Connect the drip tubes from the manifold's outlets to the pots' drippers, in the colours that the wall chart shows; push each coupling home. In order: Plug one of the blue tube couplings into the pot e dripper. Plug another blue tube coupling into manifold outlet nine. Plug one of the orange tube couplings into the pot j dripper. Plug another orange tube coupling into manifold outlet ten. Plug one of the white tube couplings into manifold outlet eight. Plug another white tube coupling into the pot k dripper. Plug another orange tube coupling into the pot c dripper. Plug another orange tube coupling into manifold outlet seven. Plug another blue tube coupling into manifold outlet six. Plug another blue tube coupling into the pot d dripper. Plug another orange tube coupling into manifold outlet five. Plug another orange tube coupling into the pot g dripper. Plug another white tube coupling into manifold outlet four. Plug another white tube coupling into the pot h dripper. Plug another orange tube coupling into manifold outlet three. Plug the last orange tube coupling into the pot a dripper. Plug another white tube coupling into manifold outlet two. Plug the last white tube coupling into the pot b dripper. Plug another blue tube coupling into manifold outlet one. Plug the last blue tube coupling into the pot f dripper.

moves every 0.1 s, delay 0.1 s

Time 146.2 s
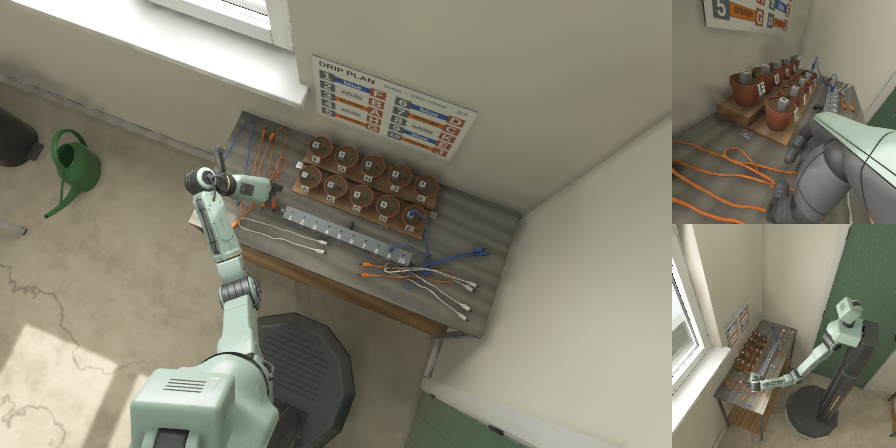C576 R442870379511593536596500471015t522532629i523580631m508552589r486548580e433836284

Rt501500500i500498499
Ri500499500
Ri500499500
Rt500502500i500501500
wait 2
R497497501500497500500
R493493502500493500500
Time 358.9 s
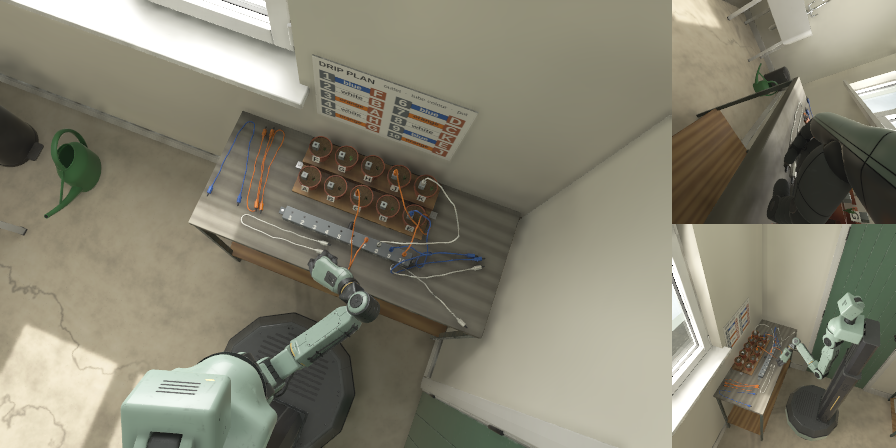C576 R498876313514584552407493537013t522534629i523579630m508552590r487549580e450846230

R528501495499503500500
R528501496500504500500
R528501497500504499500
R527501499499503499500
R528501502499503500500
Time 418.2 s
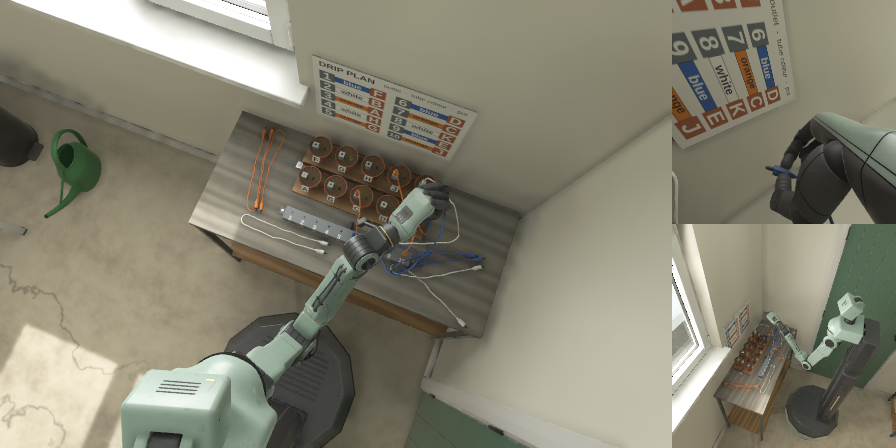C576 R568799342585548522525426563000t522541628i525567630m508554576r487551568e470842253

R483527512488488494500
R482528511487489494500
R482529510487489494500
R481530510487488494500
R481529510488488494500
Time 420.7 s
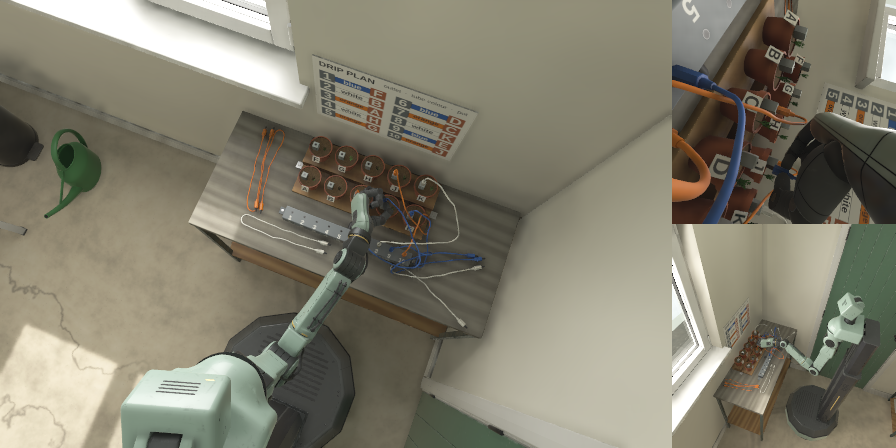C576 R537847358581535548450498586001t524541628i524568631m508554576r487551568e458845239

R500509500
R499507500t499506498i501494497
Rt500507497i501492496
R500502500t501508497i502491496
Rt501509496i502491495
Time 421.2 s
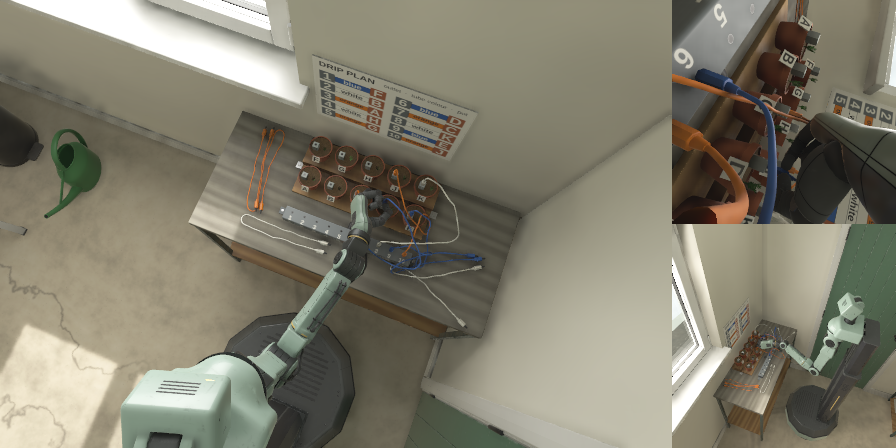C576 R537850358581534548449499586000t522541629i524567631m508554576r487551568e458845239

Rt501510495i502490494
Rt501513494i502487492
Rt502521489i504480487m500499501r500500501
Rt504526485i506476483
Ri506475482
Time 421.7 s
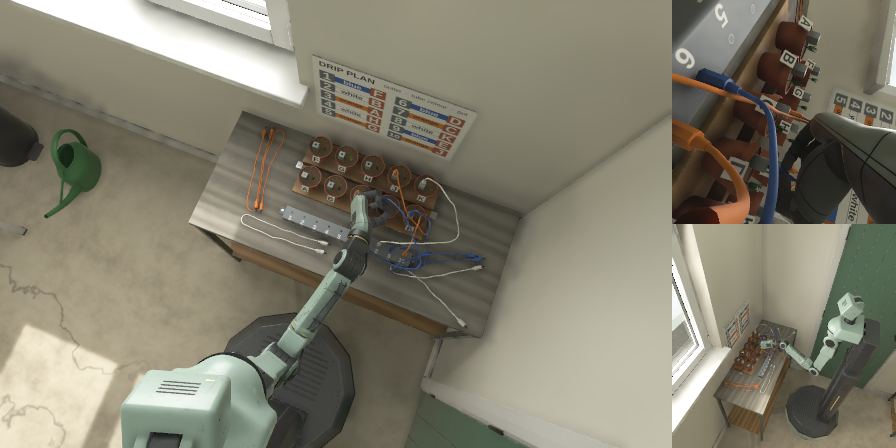C576 R537850358581534548449499586000t523541629i524567632m508554576r487551568e458845239

Rt504526484r500500499
R500502500m500501499
R501505500
R501508499
R502511499
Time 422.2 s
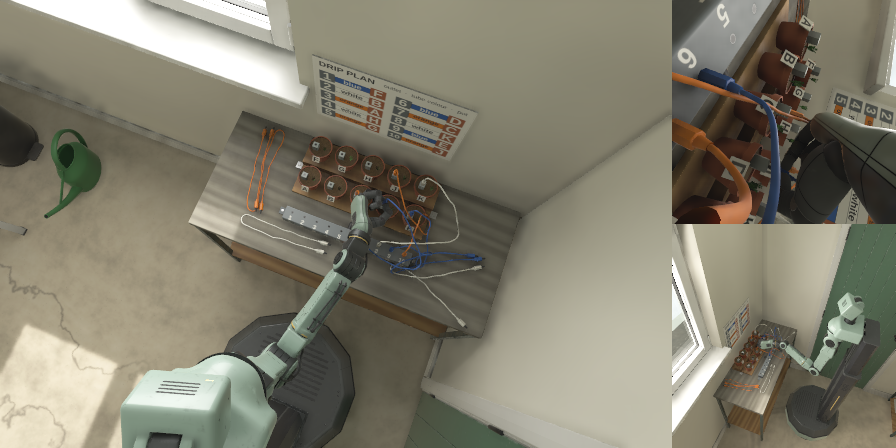C576 R537851358581534548449499586000t523542629i524567632m508554576r487551567e458845239

R502514499
R501516498
R502516498
R502514499
hold
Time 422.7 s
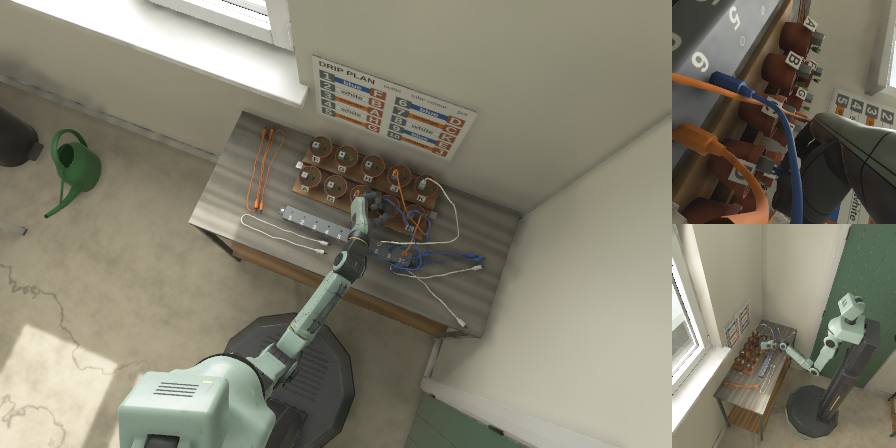C576 R537852358581533548449498586000t521543629i524567632m508554576r487551567e457845238

hold
R500513498
R500514497
hold
R503510497
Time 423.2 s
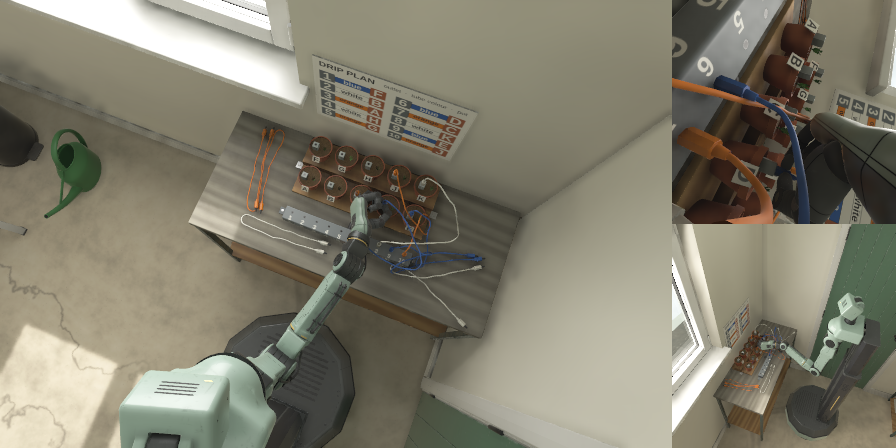C576 R537853358581533548449499586000t521543629i524568632m508554576r487551567e457845238

R505510499
R505510501
R504510502
R502510502
R502510500
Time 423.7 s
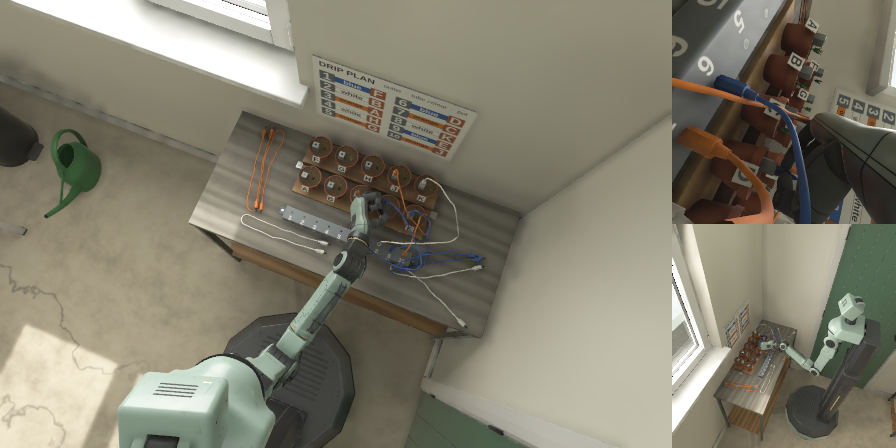C576 R537853358581534548449499586000t521543628i524568632m508554576r487551567e457845238

R502510499
hold
hold
R501506501
R501503502t505525485i506474481
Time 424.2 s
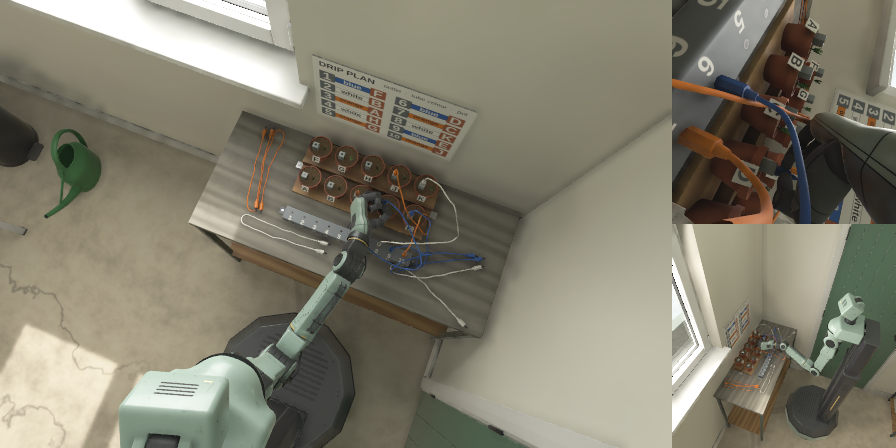C576 R537853358581534548449499586000t521543629i524568632m508554576r487551567e457845238

R501503502t504518489i504481486m500499503r500499503
R500503502t502505496i501496494m500498509r500497507
Rt501495500i499507498m499500509r500499509
Rt501494500i499509499m500499509r500500508
Rt502493501i499509500m500498505r500500506
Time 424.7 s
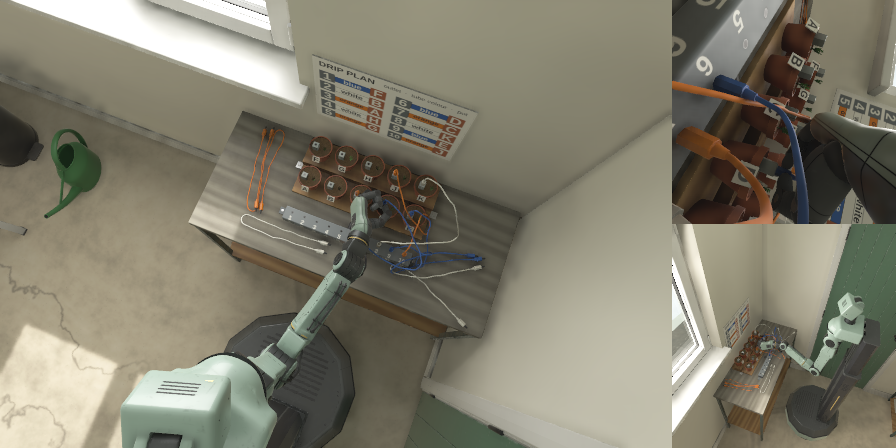C576 R537854358581534548449500586002t521541628i524570630m508553584r487549575e457845238

Rt501496501i499506501m500499504
R500499500t500499500
Rt499498500i499505500
R497497498t500498500
R493493495
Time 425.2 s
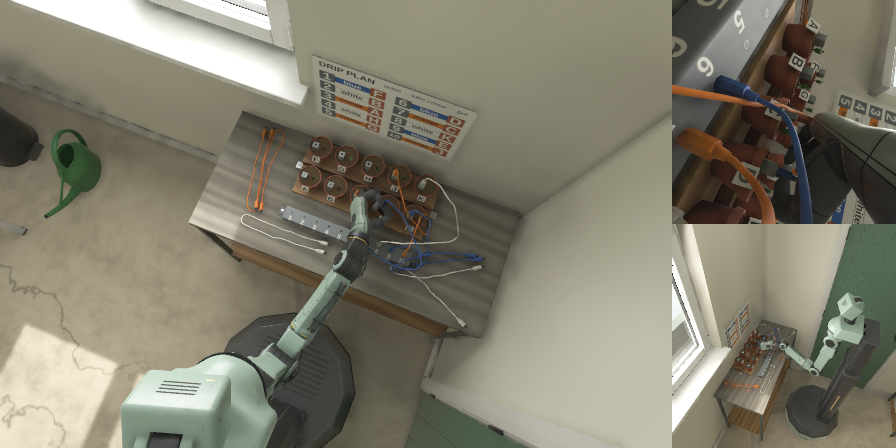C576 R537854358581534548449500586012t522535628i523580630m508552589r487549580e457845238

R488488493i500501500
R486483492
R487483493i500499500
R490486495
R495492498i500499500
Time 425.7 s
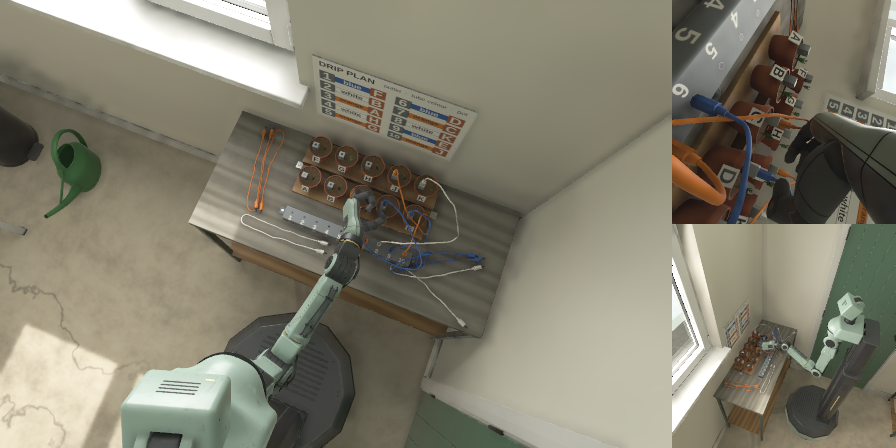C576 R531846354581534548449500586013t523534629i523581630m508552589r487549580e454846234

Ri500499500
R500500500i500499501
hold
hold
R500498500502501503500t500498500i500502500
R500495501504502506500t500494500i499506499
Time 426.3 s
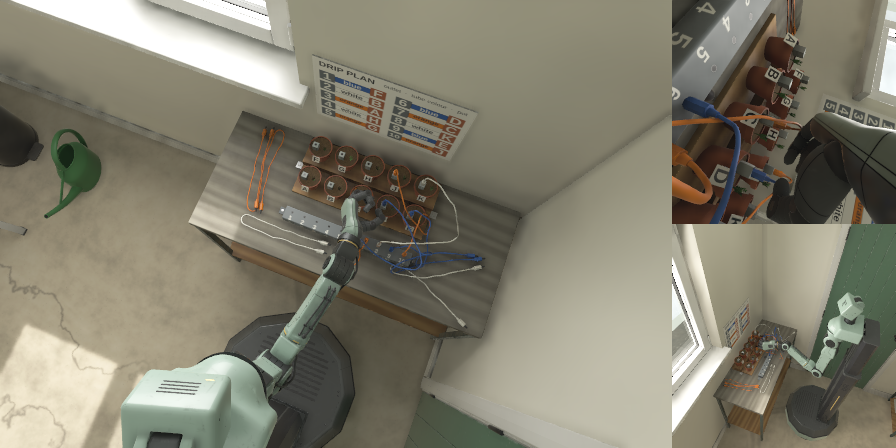C576 R530845354581534548449499586012t523534629i523579631m508552589r487549580e454846234

R499491503506503509500t499490502i498511499
R497488503507504511500t499489503i498511502
R495484503508504513500t496489508i498510508
R492482504509504515500t496490512i498506511
R488480505509503516500t498490515i498509516
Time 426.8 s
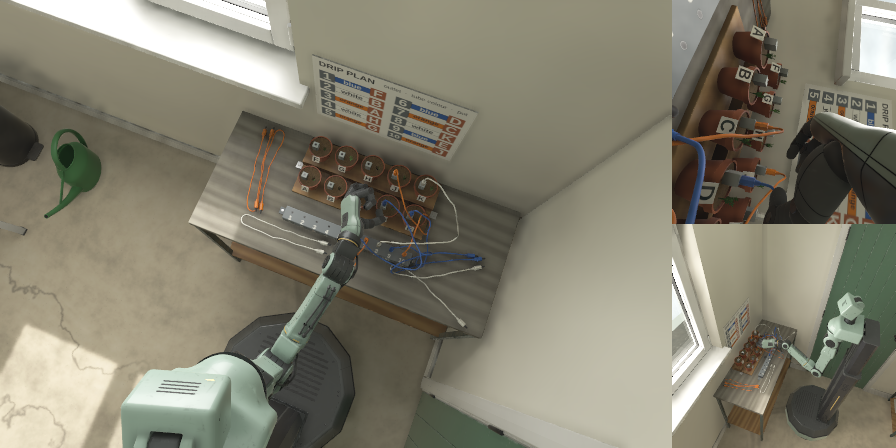C576 R529840355577543548456481588031t521522632i521592634m508552589r487549580e455845235

R485479505509503516500t502493512
R482479505508503515500
R478479506508503516500t502499502
R476479507509502516500t499500500
R475481508509502516500
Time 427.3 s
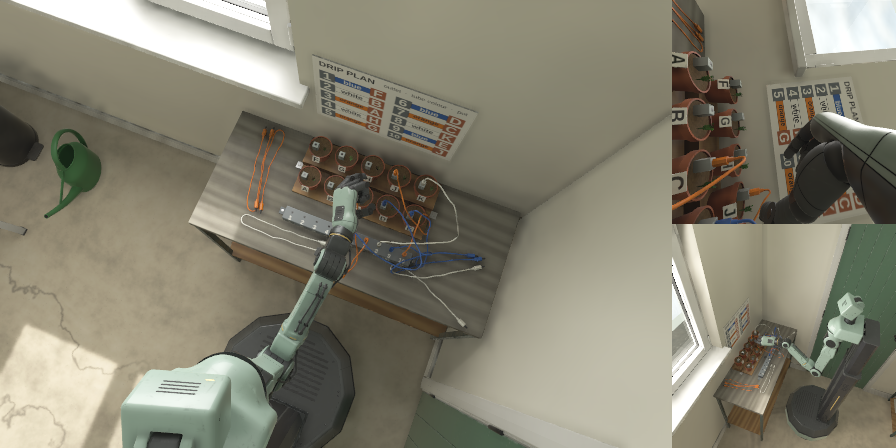C576 R519829358564557551472455585047t521511649i519602650m508552589r487549580e455845237

R475484510508502516500
R475488511508501516500
R476492513508500517500
R478495514508500517500
R480499516507500517500
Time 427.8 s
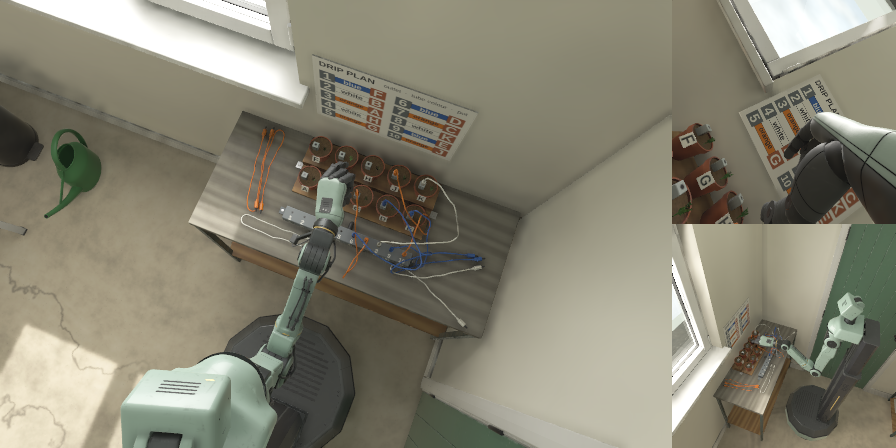C576 R504822364546566559492437577047t520511649i519602650m508552589r487549580e455845238

R482502517507499517500
R484505517507498517500
R485507517506498517500
R487509516505499517500
R488509515505499518500
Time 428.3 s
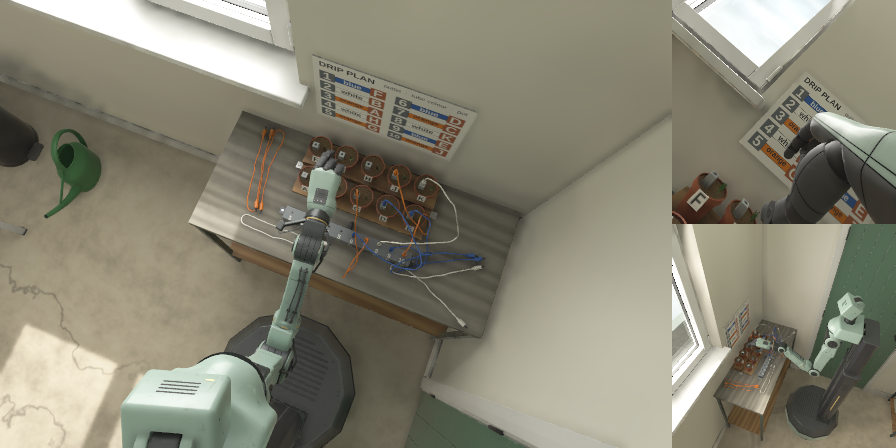C576 R493824375520569569516428568047t520511649i519602650m508552589r487549580e456845242

R489510514505499518500
R490510513505499518500
R490510512504499518500
R490510511503499518500
R490509510503500518500
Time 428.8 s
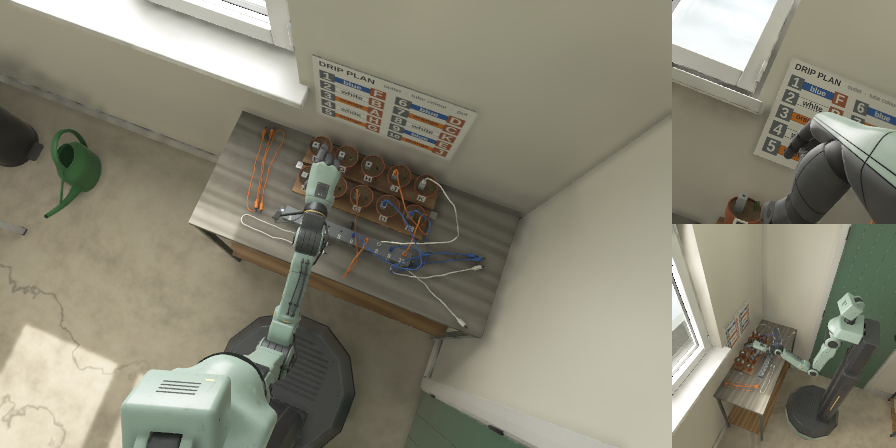C576 R486829383495566575540432562047t520511649i519602650m508552589r487549580e456845244

R490509509502500518500
R489508508501499518500
R488507507501499518500
R486507506500500518500
R484507506499500518500
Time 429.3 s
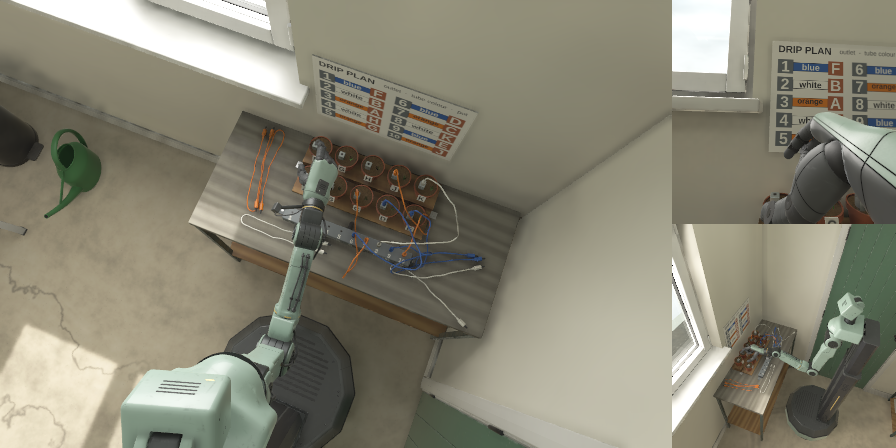C576 R479833387474559577559446561047t520511649i519602650m508552589r487549580e456844246

R482505505498500518500
R480504504497499518500
R478504503496500517500
R475505503495500517500
R473505503493500516500
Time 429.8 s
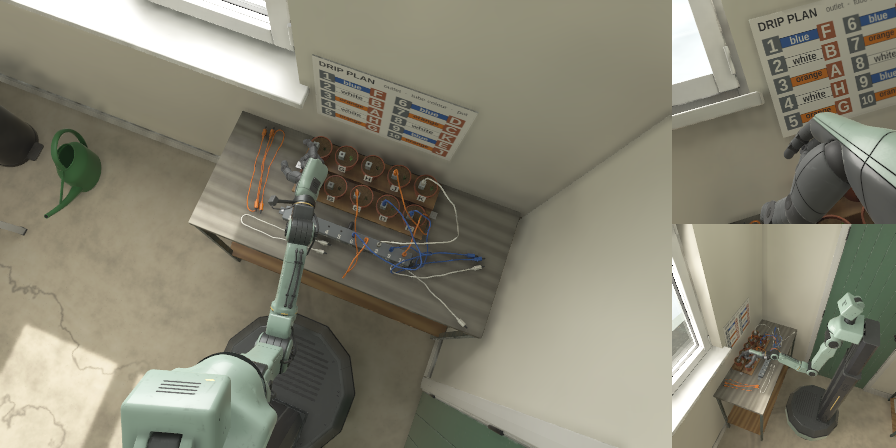C576 R468836390455550574573473562047t520511649i519602650m508552589r487549580e455844247

R471505503490501515500
R470506504488503513500
R471508506487505511500
R473512510486506508500
R475515515486507505500
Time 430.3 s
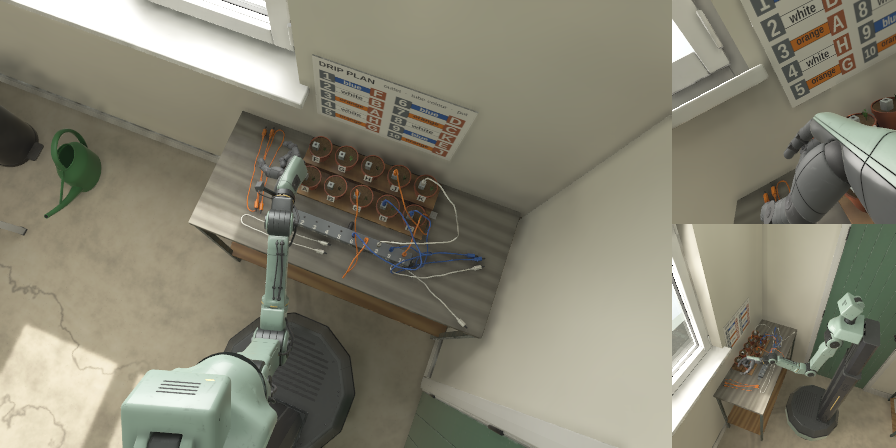C576 R451839392445549568580505560047t520511649i519602650m508552589r487549580e453843252

R479519522485508501500
R483522529484508498500
R487524533485506496500
R490525534487504494500
R493524533488503494500
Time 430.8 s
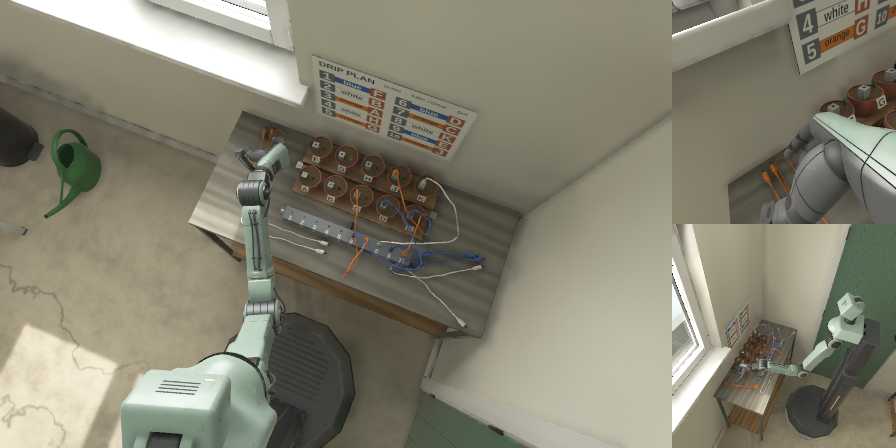C576 R441851405454566559587522544047t520511649i519602650m508552589r487549580e448837273

R495522531490501494500
R497518525492500494500
R499514517494499496500
R500507509497499498500
R501502502499500499500
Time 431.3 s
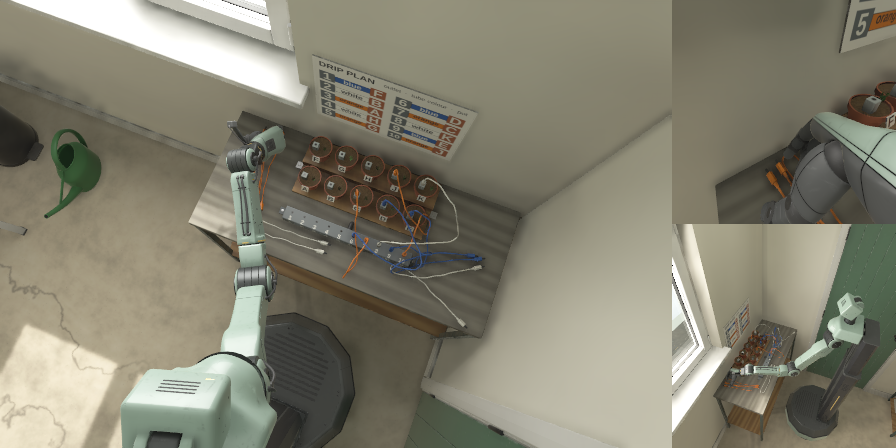C576 R439863419462580547590520539047t520511649i519602650m508552589r487549580e444825292

hold
hold
R495504503
R490508505
R486511507
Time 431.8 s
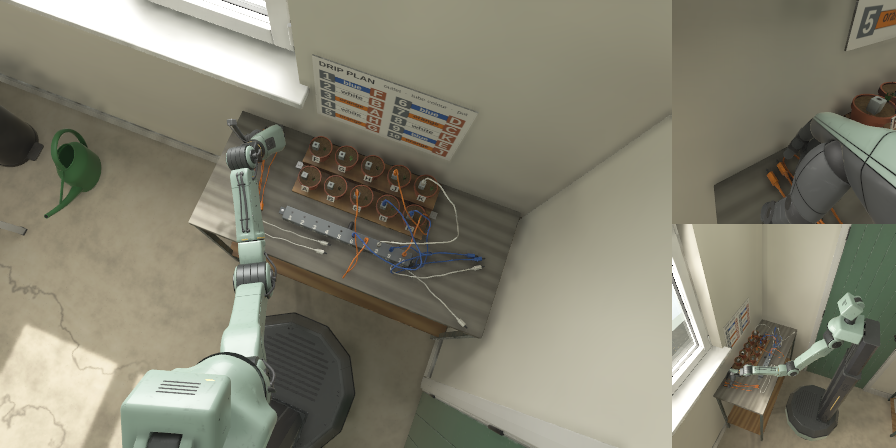C576 R437865421462580546590520539047t520511649i519602650m508552589r487549580e443823294

R484513507
R489513504
R496512501
R499509501
R499506501
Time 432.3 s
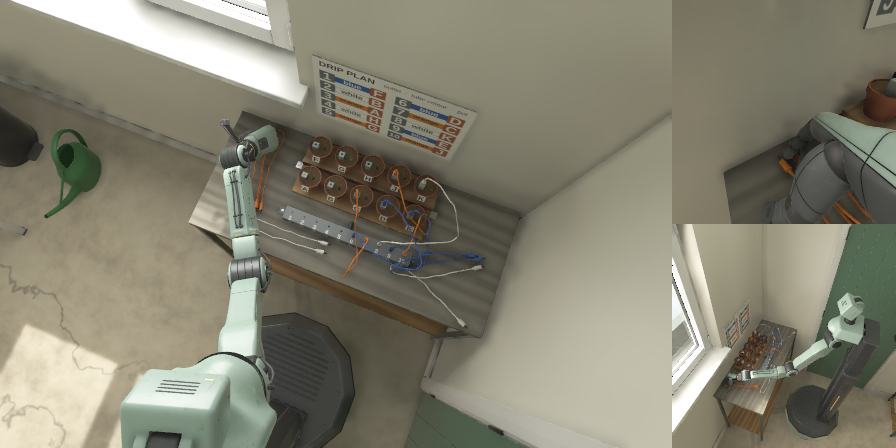C576 R432871423462580546590520539047t520511649i519602650m508552589r487549580e441821296

R497504501
R494502501
R490502501i501500500
R486503501
R484502501
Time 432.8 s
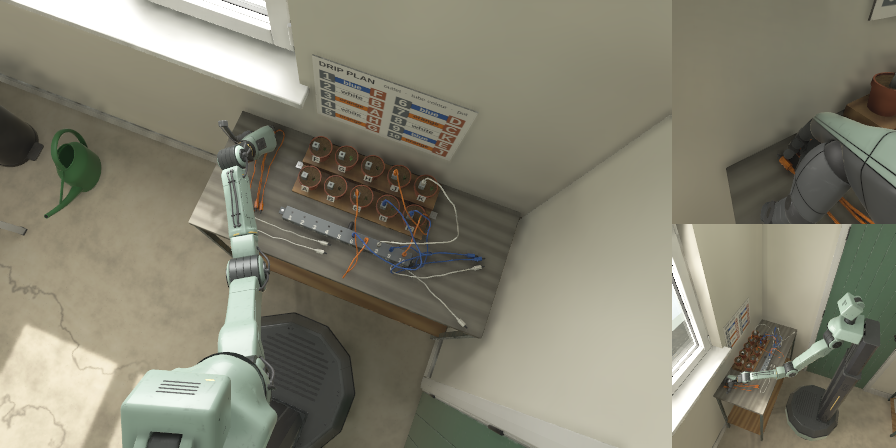C576 R429874424462580546590520539047t520511649i519602650m508552589r487549580e440820297

R482501500
R480501497
R481501496i499500500
R484501496
R488500497i499499500
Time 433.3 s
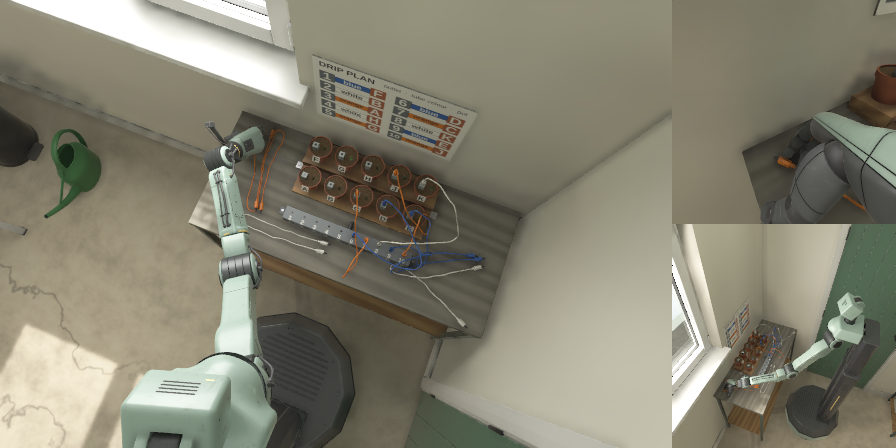C576 R419874423463580546590519539047t520511649i520602650m508552589r487549580e435819298

R495495498
R500490500
R505488501499499498500
R509490499498497495500t500500499i500498497
R513494499497496492500t500504494i500495491
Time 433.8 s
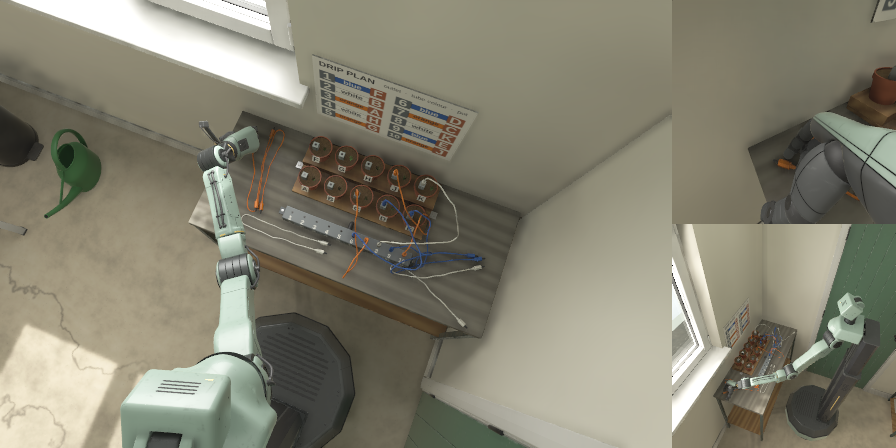C576 R417871422464581545590519539047t520511649i519601650m508552589r487549580e434819297

R516499498496495489500t501508486i502493486
R517500498495494488500t502511482i503492484
R516501497495494488500t502509486i503491489
R513501497496495490500t501508493i501491495
R509501498497496493500t500507498i501490499
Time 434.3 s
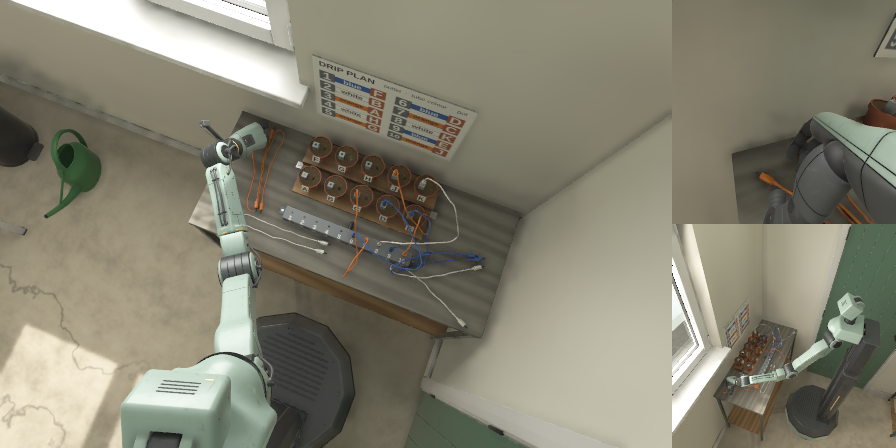C576 R426870420476590536588504547029t522523631i522589631m508552589r487549580e435818298

R505500499t500508499i500495500
R502500500i500495500
Rt500502500i500498500
hold
Rt500501500
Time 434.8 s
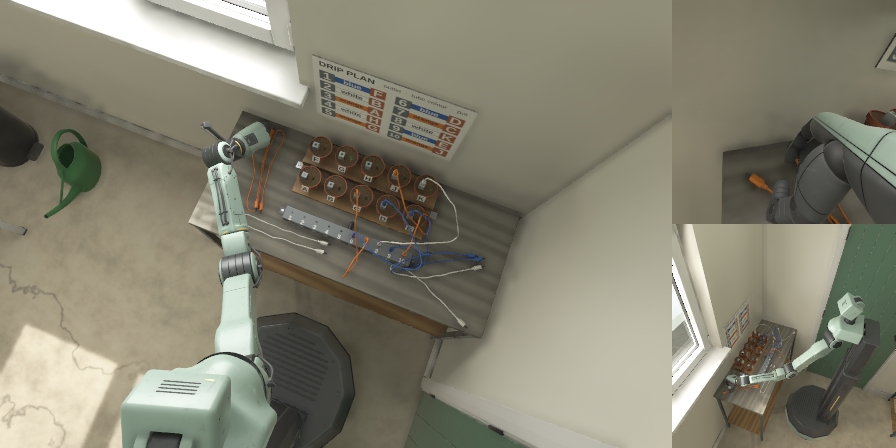C576 R429870420481593533586500550014t522532629i523579630m508552589r487549580e436818299

R499499499t501500499i501497499
R494496494499500500500t501500500i500499500
R487493488498501501500t500501500i500499500
R481485484496502501500t500505499i500496499m500500498r500500498
R479479484495502502500t500501500i500501500m500501500r500499500
R484476490496504501500m500500501
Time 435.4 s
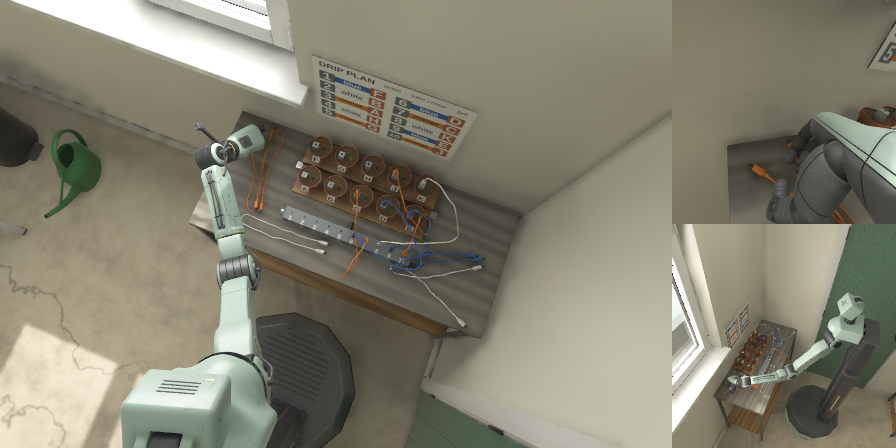C576 R423865414480594529587503549010t522535628i524576630m508552588r487549579e432819296

R494477497498506500500r500500501
R503482508501507499500
R511489516503508498500
R513494517503507498500
R510497513503505498500
